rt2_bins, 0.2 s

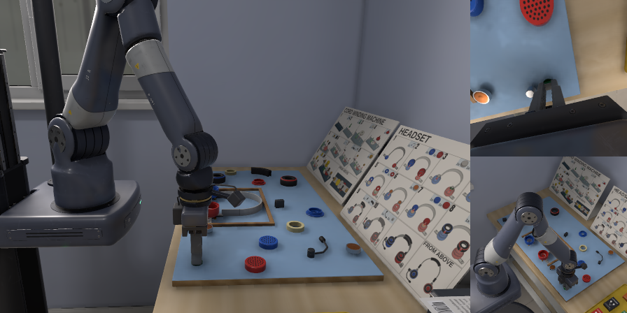R 354 -202 33, 0 1 -100, 0 -100 -1, 14. Base. Camera 396 -834 409, 6 97 -25, 100 -6 1

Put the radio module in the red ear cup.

0 128 128 138 128 128 128 239 128 128 128
